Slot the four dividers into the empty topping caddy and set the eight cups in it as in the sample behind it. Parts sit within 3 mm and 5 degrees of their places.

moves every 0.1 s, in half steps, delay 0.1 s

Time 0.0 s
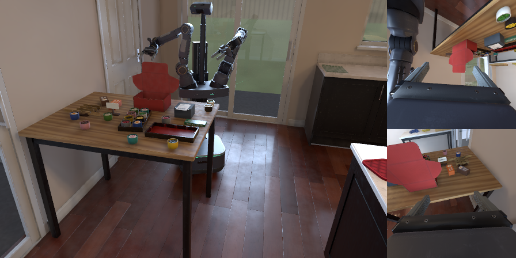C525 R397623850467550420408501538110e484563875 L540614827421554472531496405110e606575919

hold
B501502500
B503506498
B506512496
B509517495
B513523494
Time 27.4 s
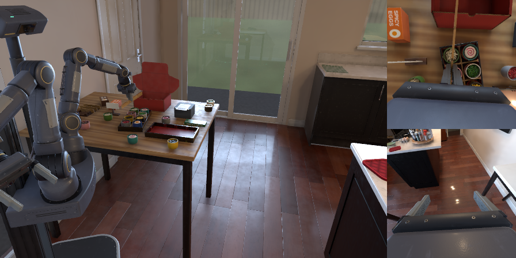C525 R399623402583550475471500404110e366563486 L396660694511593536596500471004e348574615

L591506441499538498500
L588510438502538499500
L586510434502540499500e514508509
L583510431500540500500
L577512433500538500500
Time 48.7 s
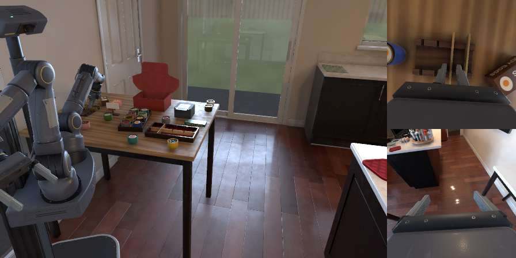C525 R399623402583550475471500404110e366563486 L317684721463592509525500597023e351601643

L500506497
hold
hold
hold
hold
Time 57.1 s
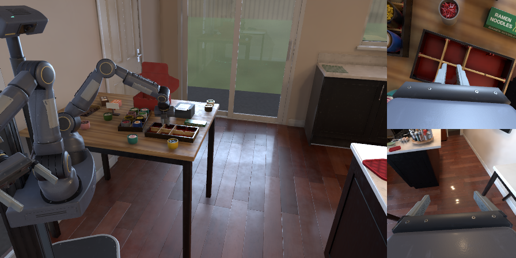C525 R399623402583550475471500404110e366563486 L457674635500592538600500501023e389583601

L409480559500472500500
L409482559500474500500
L409484559500476500500
L407486563501476502500
L409486562500478503500
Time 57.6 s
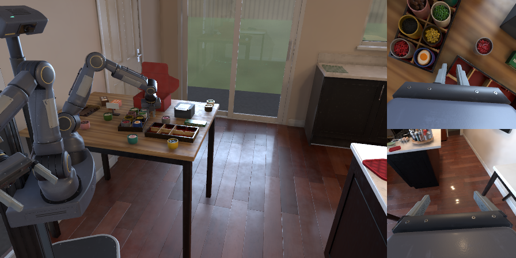C525 R399623402583550475471500404110e366563486 L433669651490592537596499527023e375577605

L409486559498478501500
L408488560500478500500
L409490562500480500500
L409490562500480500500
L411490561501480502500
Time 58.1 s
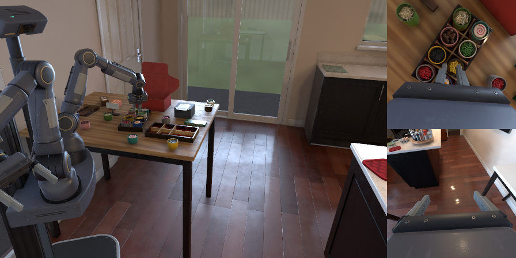C525 R399623402583550475471500404110e366563486 L408666667482593533589500546023e363574608

L407490563501480502500
L410492564500480500500
L409494565502478499500
L407494563502478499500
L409494562501480502500e488510524
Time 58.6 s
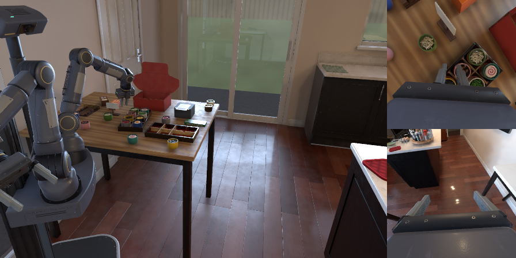C525 R399623402583550475471500404110e366563486 L384664684476592530578500562023e356574611

L412496562501480502500
L410498564500478500500
L410498564500478500500
L412500562500478500500
L412502562500478500500
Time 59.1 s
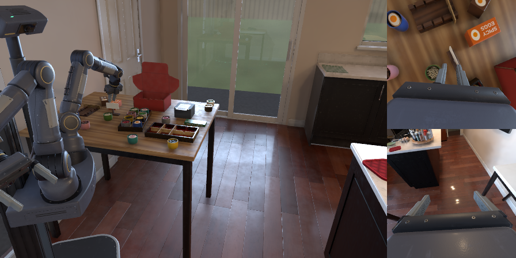C525 R399623402583550475471500404110e366563486 L362663700471592525566500575023e355578619

L410504564503476500500
L412508562503474500500
L415512563500472500500
L415518563500470500500
L419530559501470502500
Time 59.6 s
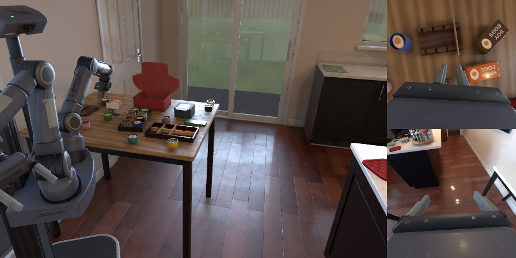C525 R399623402583550475471501404110e366563486 L338665717466592518547500588023e355590634

L428538553501472502500
L450544537503482500500
L471542519503492500500
L489524506
L497506502
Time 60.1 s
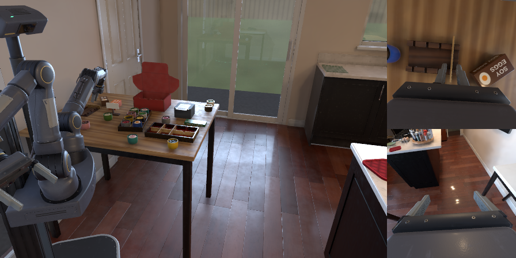C525 R399623402583550475471500404110e366563486 L320675730463592509525501597023e350610648

hold
hold
L500498497
hold
L500506497
L504522495
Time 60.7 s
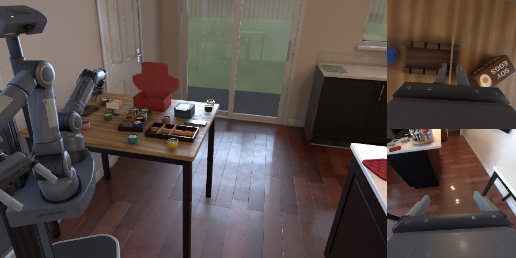C525 R399623402583550475471500404110e366563486 L319678731462592510525500597023e349611648

L504534495
L502532496
L498522497499500498477
L499510498
L499502498
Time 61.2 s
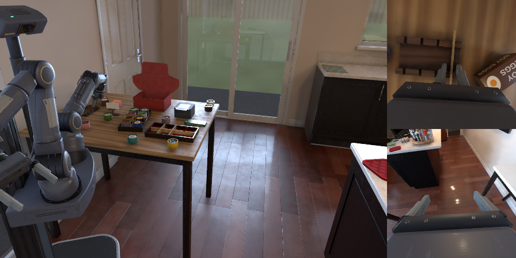C525 R399623402583550475471500404110e366563486 L319685730463592509525501597022e350613649

hold
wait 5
L500498497
L502498496
hold
hold
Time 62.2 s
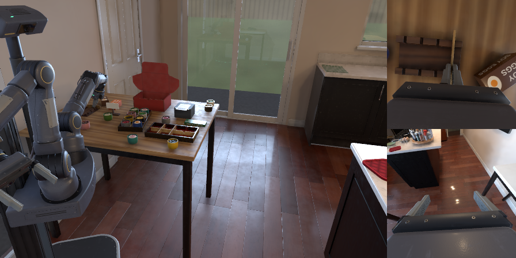C525 R399623402583550475471500404110e366563486 L319686730463592509525501597004e350613649

L500498497
hold
L500494497
L500474497
L504448495
L521428487
L543424478
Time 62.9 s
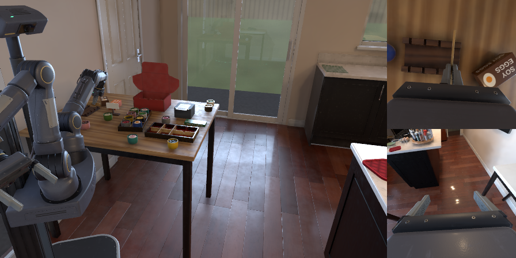C525 R399623402583550475471500404110e366563486 L320678730463592509525500597004e350610648

L567434466
L582448457
L590458451500502500500
L594468448500504500500
L594476446500512500500
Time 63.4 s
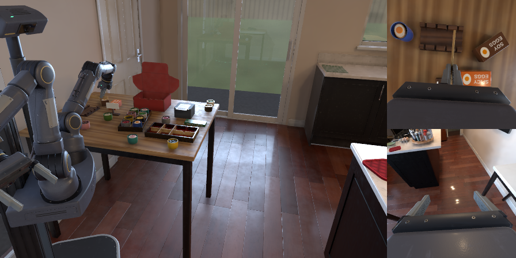C525 R399623402583550475471500404110e366563486 L338665721463592510526500597004e358597638

L596480444501522502500
L591486445501528502500
L593488444500532500500
L593490444500532500500e499466458
L592492442500532500500
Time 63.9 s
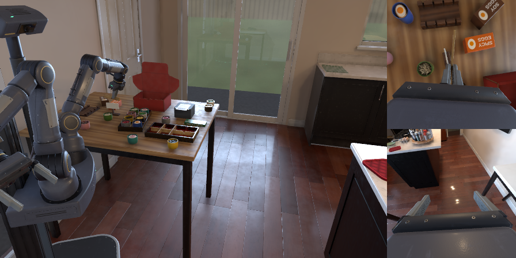C525 R399623402583550475471500404110e366563487 L366660706466592519548500588004e364584624

L593496441498532501500
L591498441500530500500
L592500440500528500500
L591500441501528502500
L591502441501528502500
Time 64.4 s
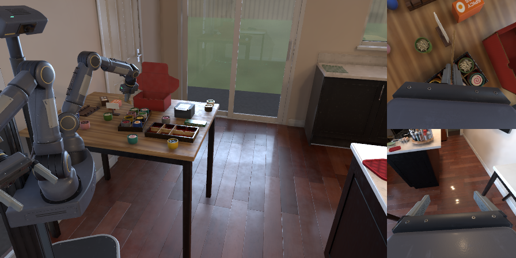C525 R399623402583550475471500404110e366564487 L389659692471592528569500572004e365578615

L591502438500528500500
L590504436500528500500
L590506436500530500500
L588506438500528500500
L587506439500528500500
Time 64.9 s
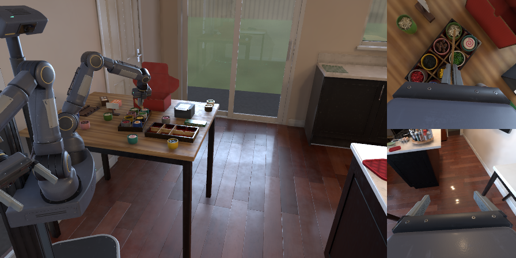C525 R399623402583550475471500404110e366564487 L417661674480591536587500549004e371577609

L587508439502528499500
L587510436502530499500
L587510436502530499500
L587510436500530500500
L586512434500530500500
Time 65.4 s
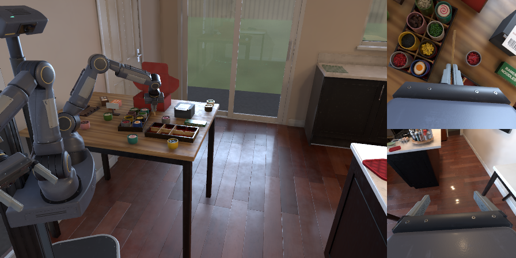C525 R399623402583550475471500404110e366563486 L439663659489591540596500527004e380579604

L585514433502532499500
L585516433502534499500
L583516434502534499500
L581518435502534499500
L582520432500534500500e542530486
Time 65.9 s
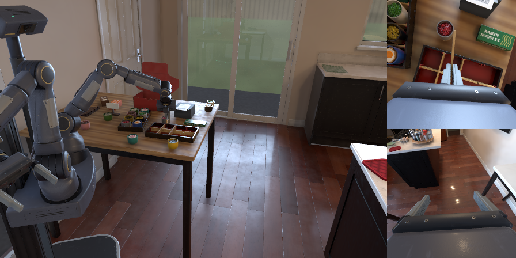C525 R399623402583550475471500404110e366563486 L465668640503590543600500493004e391584599

L580522436500526500500
L575526437500516497500
L559528449500508497500
L542526462
L520516483
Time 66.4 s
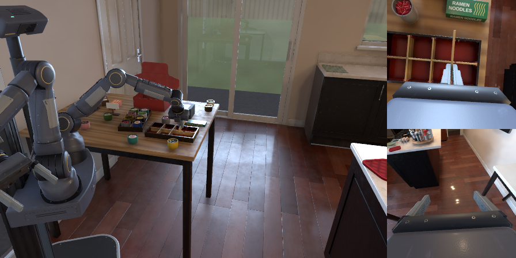C525 R399623402583550475471501404110e366563486 L484675624510590542597500476004e404594593

L505506494500500500500
hold
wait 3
L497498502
L496498505
hold
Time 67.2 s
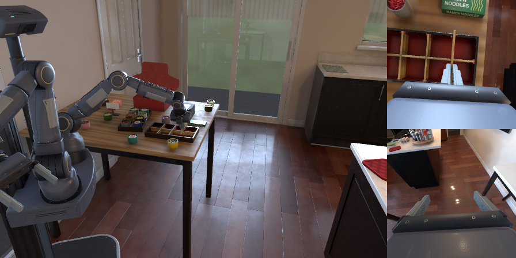C525 R399623402583550475471501404110e366563486 L486677623510590542597500476004e407597592

hold
L497498500
hold
L497502500
L497508500
L497512500
L498512501
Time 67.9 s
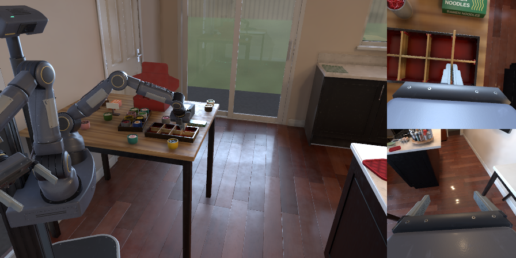C525 R399623402583550475471500404110e366563486 L486678623510590542597500476004e407597592

L497510500
L498506497
L496504495
L498508497496500501500
L498512497492500503500
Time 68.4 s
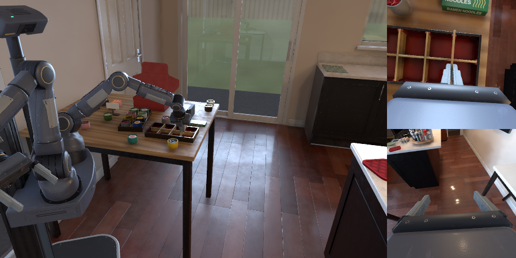C525 R399623402583550475471500404110e366563486 L486680623510590542597500477004e407597592

L499518498490500503500
L498520501
L498520501
L498516501498500501500
hold
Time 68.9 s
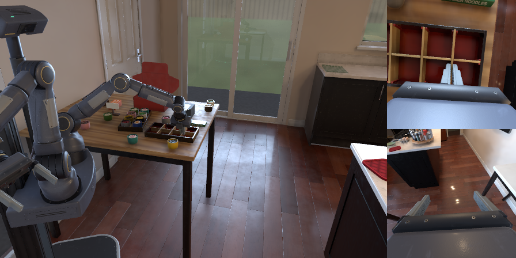C525 R399623402583550475471501404110e366563486 L486685623509592537597500476004e408600594

hold
L497500500502500499513
hold
hold
hold
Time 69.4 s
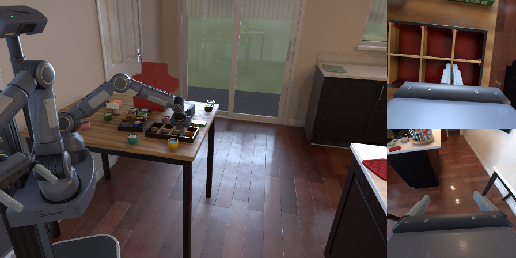C525 R399623402583550475471501404110e366563486 L486686623509593537597500476004e409600594

hold
L498496501
L498492501
L498472501500502500500
L498454497500504500540
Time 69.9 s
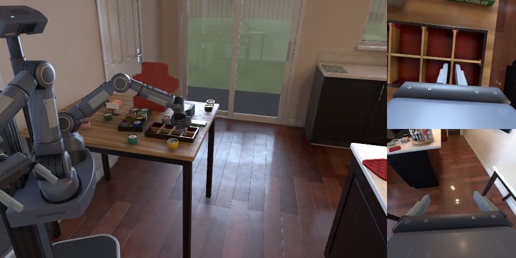C525 R399623402583550475471500404110e366563486 L486685623509593537597500476017e409600594

L493460488500516500540
L488482477498532501540
L479492458498538501531
L472490439500538500500
L466482420499538498500
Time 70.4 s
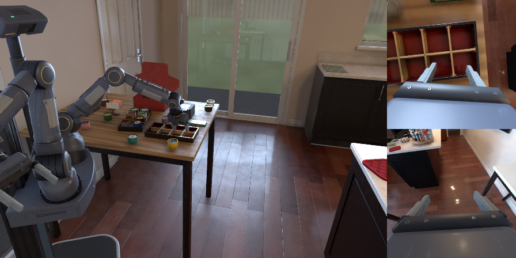C525 R399623402583550475471500404110e366563486 L483678616517593533589500454076e402593595

L462478411498540501500
L462478411498538501500e460464497
L468484422498536501500
L476496448498530501500
L487506475498522501500
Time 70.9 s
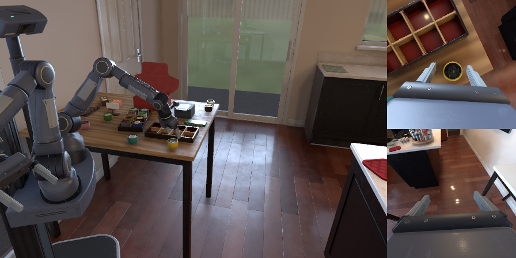C525 R399623402583550475471500404110e366563486 L475674595526593526570500428076e391582593

L493506490
L498502497500504500500
hold
hold
L497516502500498500500
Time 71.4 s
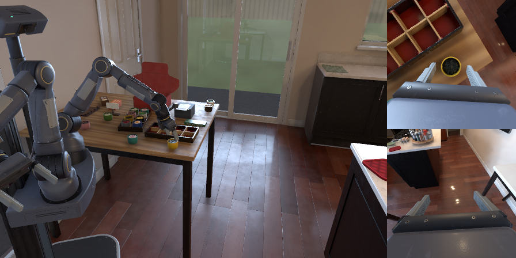C525 R399623402583550475471500404110e366563486 L473675592528593522561500421076e390581593

L498534504
L500538503
L500530503499500498477
L498516501
L497506500
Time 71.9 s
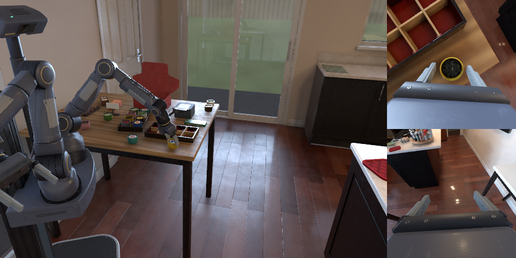C525 R399623402583550475471501404110e366563486 L473683592528593522562500422076e393583593

hold
hold
hold
hold
hold
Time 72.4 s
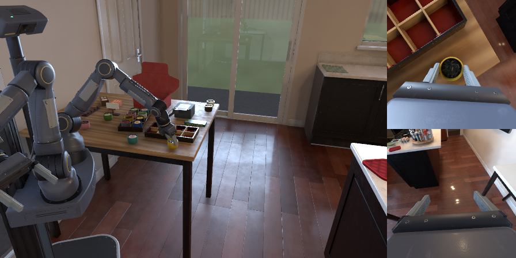C525 R399623402583550475471500404110e366563486 L473683592528593522562500421057e394584593

hold
L498482504500500500494
L498462511500504500500
L501448532500510500500
L503444555500516500500
L506450575500516500500
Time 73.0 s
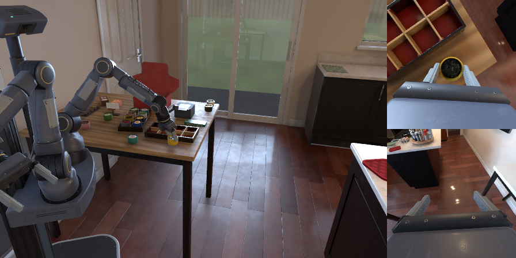C525 R399623402583550475471501404110e366563486 L474677595529593521559500419057e390582595

L508460586500514500500
L508472586500512500500
L508484581502512499500
L505498561502510499500
L502510536500508500500
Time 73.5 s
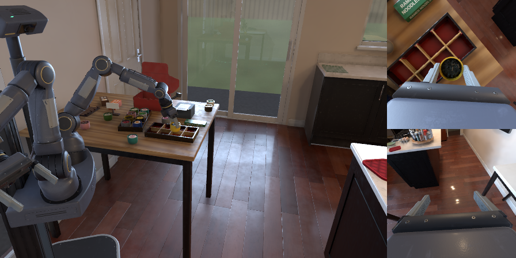C525 R399623402583550475471500404110e366563486 L476668617532593517548500412057e385583607

L501508514
hold
L497496500
hold
L497502500
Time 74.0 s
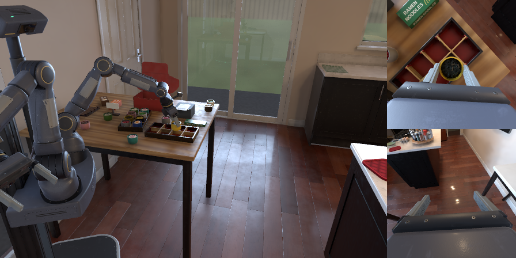C525 R399623402583550475471500404110e366563486 L476669622532593516545500411057e385585609

L498516497500502500500
L498530497
L496540498502502499500
L497544500
L499536498
